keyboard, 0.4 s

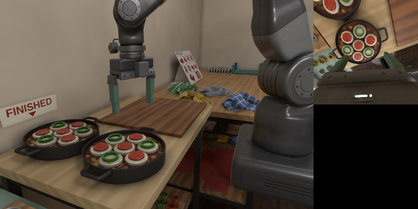R -63 162 550, 0 100 0, 68 0 73, 110. Base. Camera 320, 0 29 96, 100 1 0

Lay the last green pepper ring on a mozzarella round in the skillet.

esc
